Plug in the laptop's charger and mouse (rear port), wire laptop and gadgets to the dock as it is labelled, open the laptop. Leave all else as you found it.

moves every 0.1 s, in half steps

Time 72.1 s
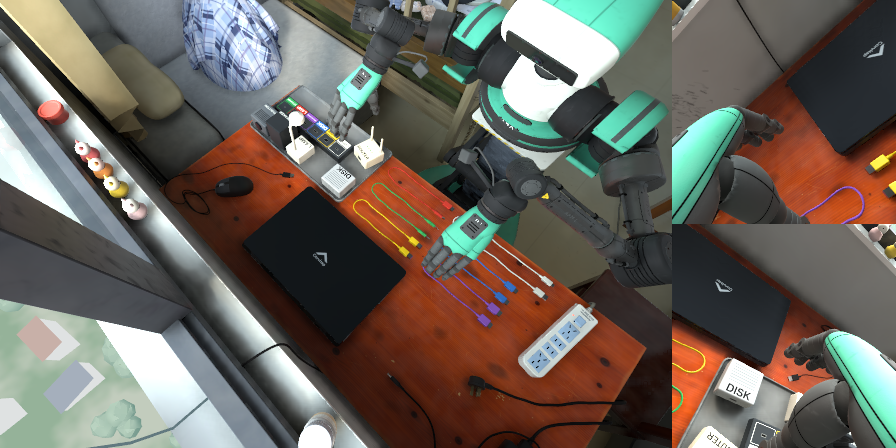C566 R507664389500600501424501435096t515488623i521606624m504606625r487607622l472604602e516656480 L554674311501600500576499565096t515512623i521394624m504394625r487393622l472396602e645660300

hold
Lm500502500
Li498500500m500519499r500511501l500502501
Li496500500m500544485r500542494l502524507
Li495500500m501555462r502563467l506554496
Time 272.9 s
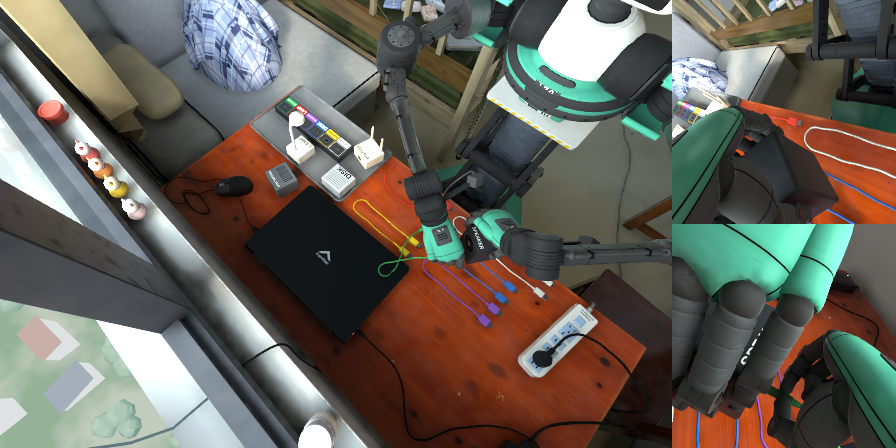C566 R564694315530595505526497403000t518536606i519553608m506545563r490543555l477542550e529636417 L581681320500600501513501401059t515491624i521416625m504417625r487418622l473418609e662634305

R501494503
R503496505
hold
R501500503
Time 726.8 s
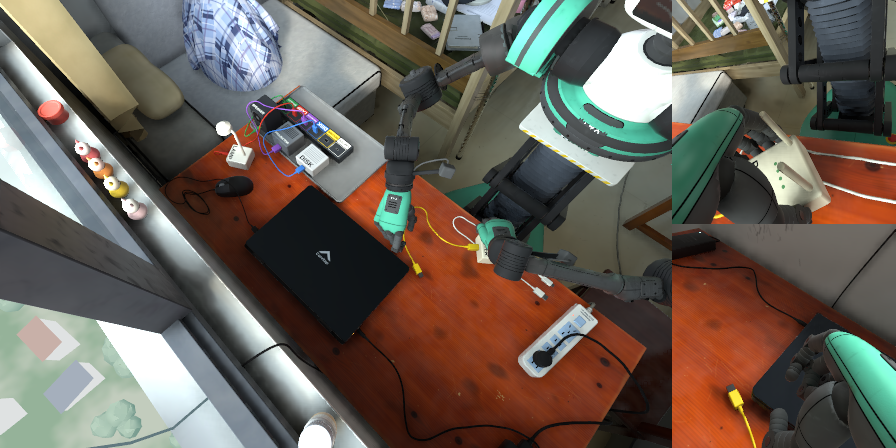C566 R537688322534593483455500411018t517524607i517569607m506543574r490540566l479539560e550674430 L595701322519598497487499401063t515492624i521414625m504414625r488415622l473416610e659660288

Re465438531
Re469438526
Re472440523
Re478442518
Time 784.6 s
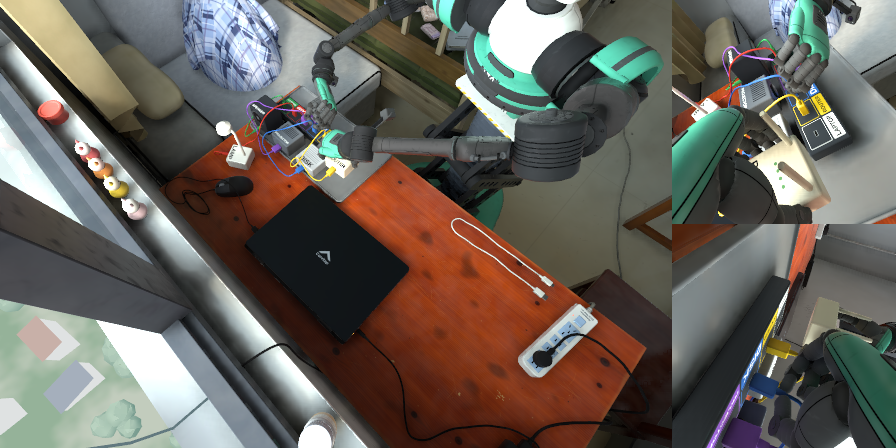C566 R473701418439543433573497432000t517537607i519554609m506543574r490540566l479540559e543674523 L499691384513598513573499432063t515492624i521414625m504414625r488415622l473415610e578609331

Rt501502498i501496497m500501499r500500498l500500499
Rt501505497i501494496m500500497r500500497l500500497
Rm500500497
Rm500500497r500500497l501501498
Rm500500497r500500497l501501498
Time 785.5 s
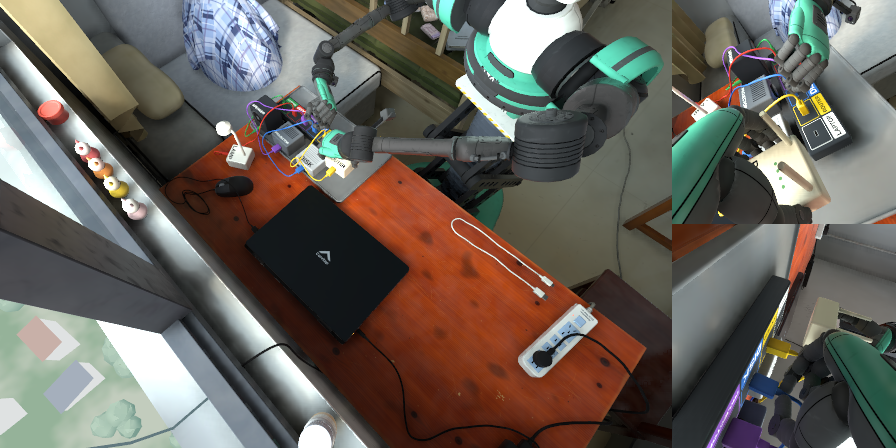C566 R473702418439543433573497432000t518537606i519553608m506543566r490540559l479541553e543674523 L499691384513598513573499432063t515492624i521414625m504414625r488415622l473415610e578609331

hold
Rt501507497i502492496m500501498r500501498l500501498
R501500498t501508496i502491495m500501498r500501498
R501502498t501509496
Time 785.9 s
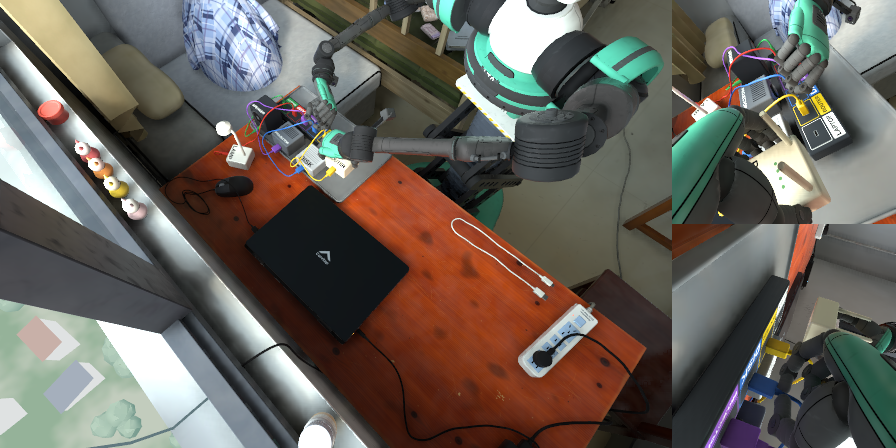C566 R473701417439543433573497432000t518537606i520552608m506544564r490541557l478542551e543674523 L499691384513598513573499432063t515492624i521414625m504414625r488415622l473415610e578609331

R501506498m500501499r500501499
Rr499502499 L500498500
R501506498i502491495 Lr501509500l502502500
hold
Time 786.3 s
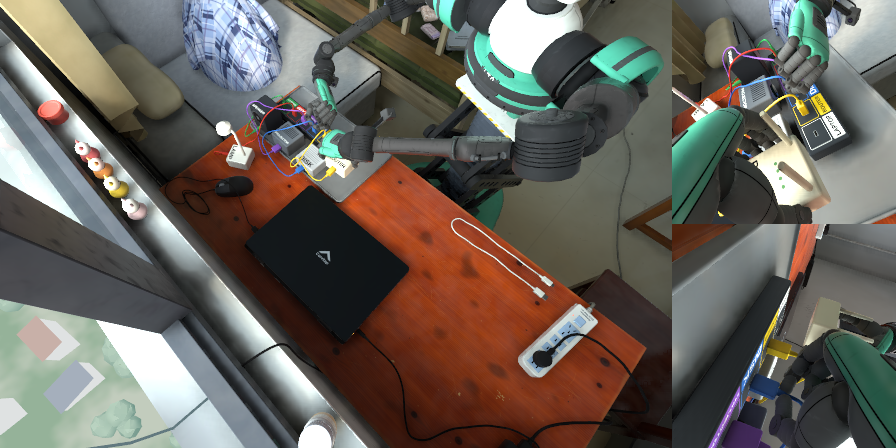C566 R473702417439543433573497432000t517537606i519552608m507545563r490543556l478542551e543674522 L499691384513598513573499432063t515492624i521414625m504414625r488415622l473415610e578609331

R500508500
R500510500
hold
R500512500
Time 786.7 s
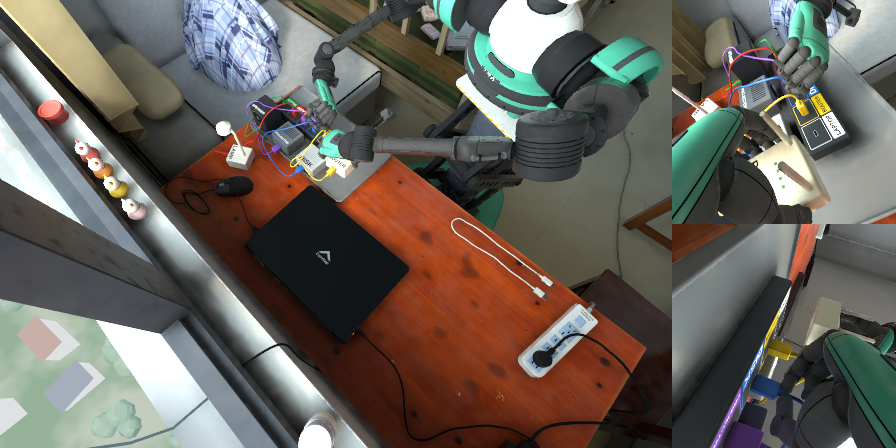C566 R473702417439542433573497432000t516537605i519552608m507545563r490543556l478542551e543675522 L499691384513598513573499432063t515492624i521414625m504414625r488415622l474415610e578609331

Ll500503501
R500514500
hold
Ll501501500
R499512502
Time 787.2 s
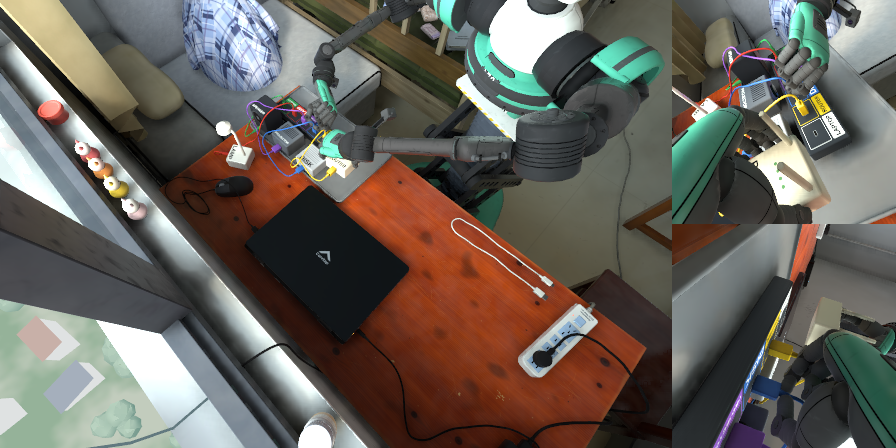C566 R473702417439542433573497432000t516538605i519552608m507545563r490543556l478542551e543675522 L499691384513598513573499432063t515492624i521414625m504414625r488415622l473415610e578609330

hold
hold
R501512503t503507497i502492496r500500501
Rt502503499i500499498m500500503l501499503
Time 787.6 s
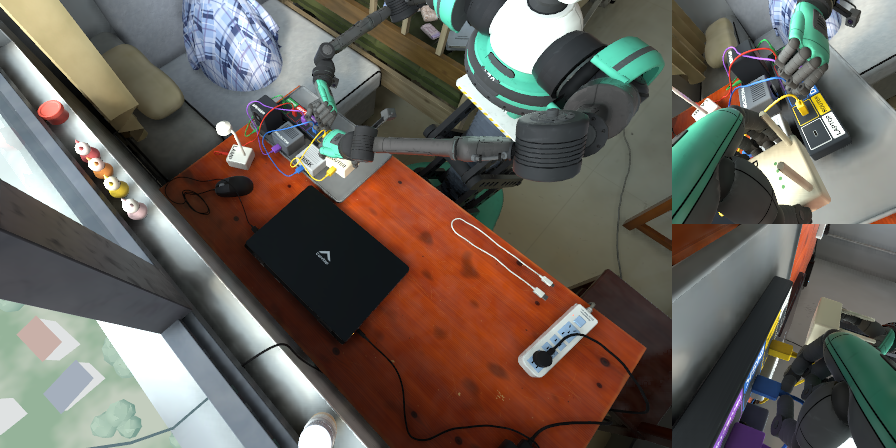C566 R473702417439542433573497432000t516537605i520553608m507545563r490543556l478542551e543675522 L499691384513598513573499432063t515492624i521414625m504414625r488415622l473415610e578609331

R501510503t502498501i499505500m500498508r500498505l501497505
R501506503t500496502i497509501m500499507r500497508l500498504
R502498501t501495502i499508501m500500506l500499503
R502492501i498507501m500500505r500499505
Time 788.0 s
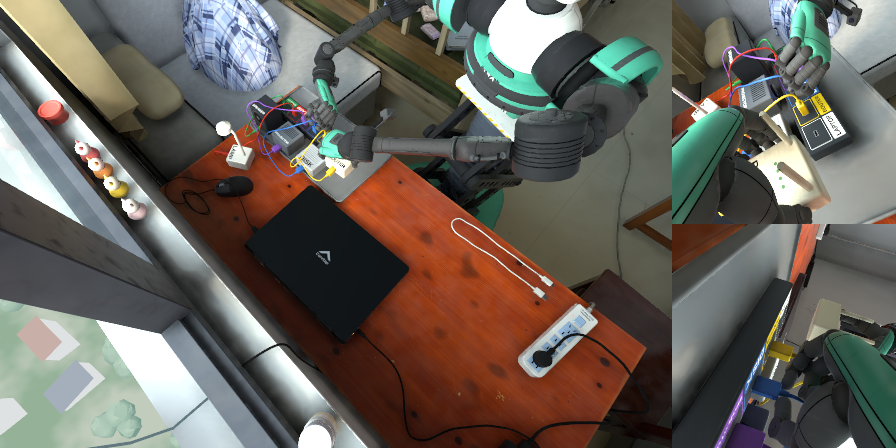C566 R474702417439543433573497432003t517534606i519560608m507544571r490540563l478539556e543674523 L499691384513598513573499432063t515492624i521414625m504414625r488415622l473415610e578609331

R500490500i499502500l501500502
Ri499499500 Ll500502500
Rt500501500i500498500l500500502
Rl500500502
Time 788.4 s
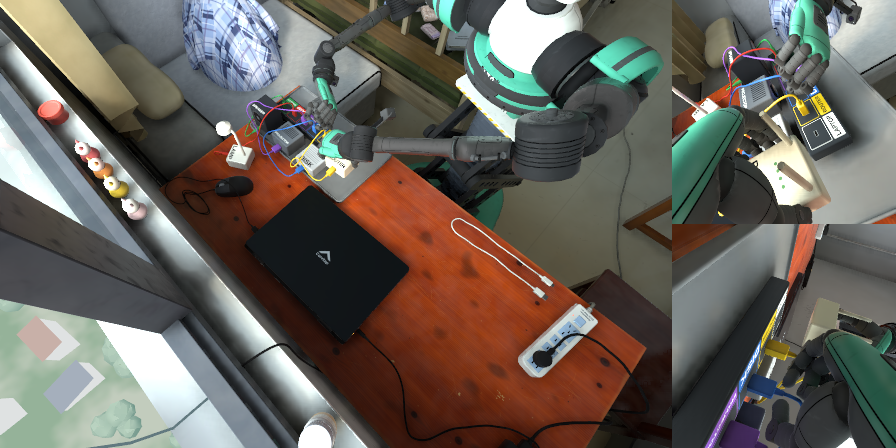C566 R474701417439543433573497432005t518533607i518561608m507543574r490540566l478539558e543674523 L499691384513598513573499432063t515492624i521414625m504414625r488415622l473415610e578609331

R504498501501500498500 L500500500
R511488512500504494500e505480518 L499506496l500503501
R519480520501508490500 L500514492
R518480522502514482500 L499520489
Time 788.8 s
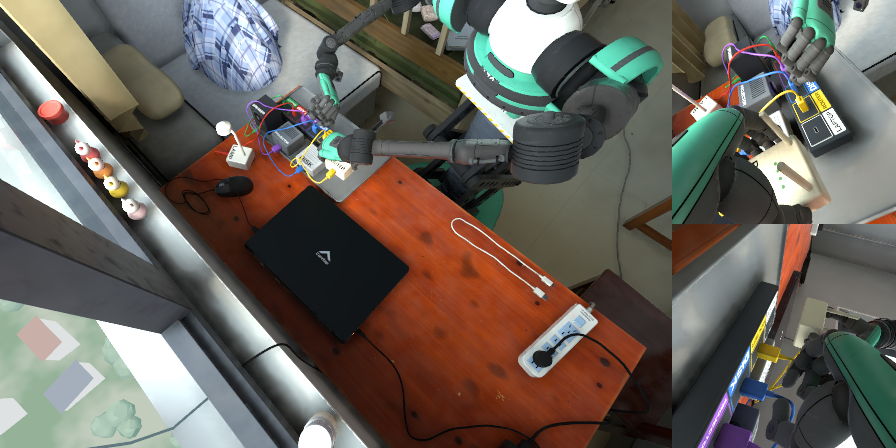C566 R476699420439547436570494429004t518533607i518561608m507543574r490540566l478539559e544670526 L499693383513598513573499432063t515492624i521414625m504414625r488415622l472416610e578610330

R513482519499520475500 L500520487l501502500
R508484513499522470500 L498518487
R505488510501522471500 L499518489
R503490509501522471500 L500510494
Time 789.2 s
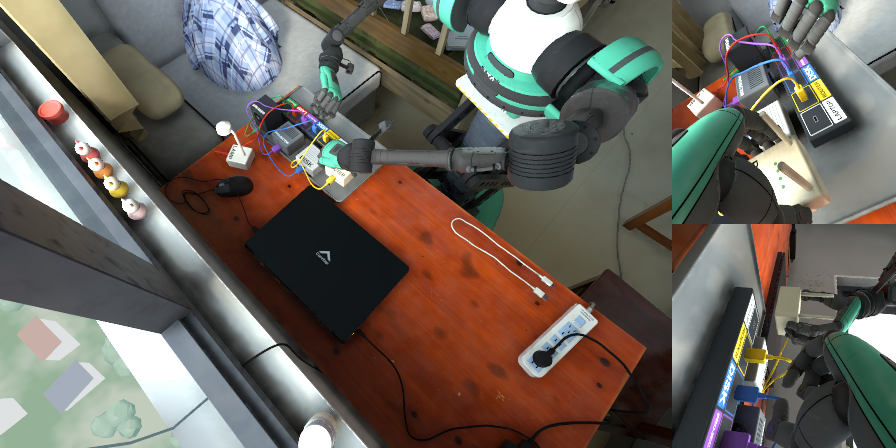C566 R477697424441560446555481419004t518533607i518561608m507543574r490540566l478539559e544663531 L499698381513598513573499432063t515492624i521414625m504414625r488415622l473415610e578613329

R503488511501522471500e488448517
R503488509501522471500e485444516 L500498500
R501490509501524469500e486448512
R501492509501524469500e487452508
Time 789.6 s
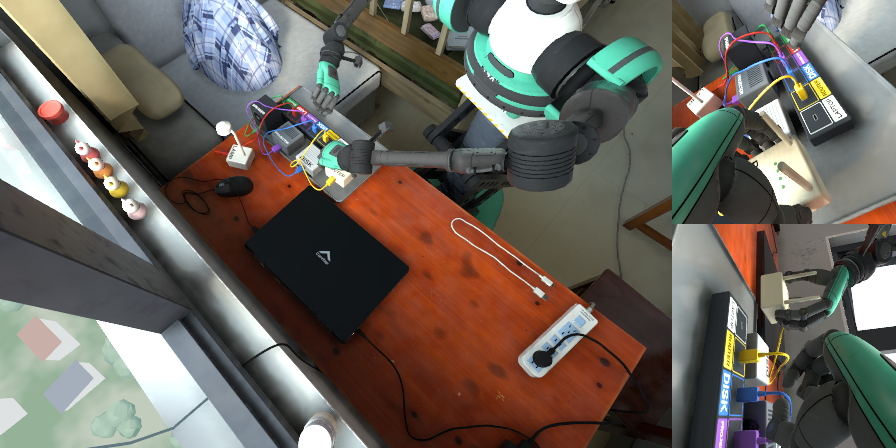C566 R478695426448573456535472411004t518533607i518561608m507543574r490540566l478539559e542652534 L498698380513598513573499432063t515492624i521414625m504414625r488415622l473415610e578614329

R500492508499522470500e487452507
R502494507499522470500e489462503
R500492506501522471500
R500492506501522471500
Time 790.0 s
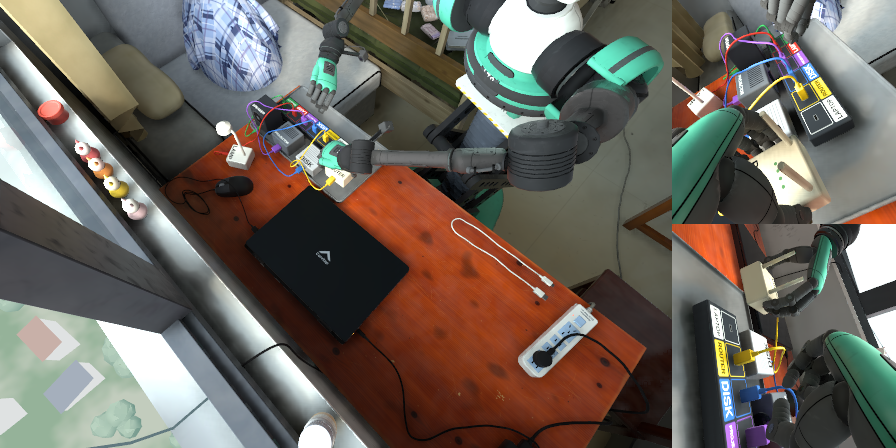C566 R478694428458583464514467407004t518533607i518561608m507543574r490540566l478539559e539644535 L498698380513598513573499432063t515492624i521414625m504414625r488415622l473415610e578613329

R500492508501524471500
R500492508501524469500
R500494508501522469500
R498494508501522471500
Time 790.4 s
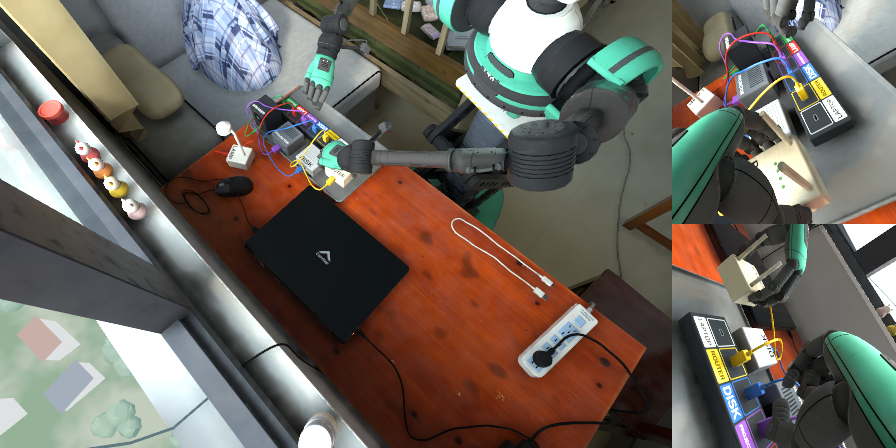C566 R479693430470591470493467406004t518533607i518561608m507543574r490540566l478539559e538641535 L498698380513598513573499432063t515492624i521414625m504414625r488415622l473415610e578613329

R498494508501524471500
R498494508499524468500
R498496508499522468500
R497494510501522471500
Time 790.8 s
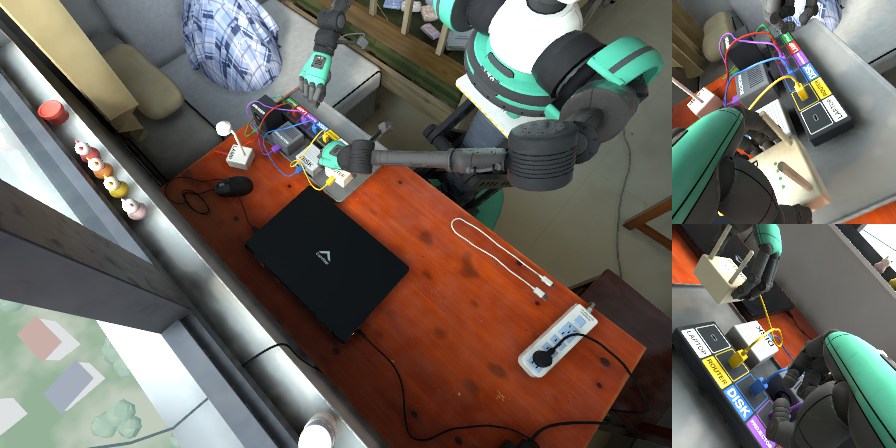C566 R479692432489596475468472409004t518533607i518561608m507543574r490540566l478539559e537639534 L498698380513598513573499432063t515492624i521414625m504414625r488415622l473415610e578613329

R497494510501522471500
R498496508501522471500
R498496508501522469500
R497496510501524469500
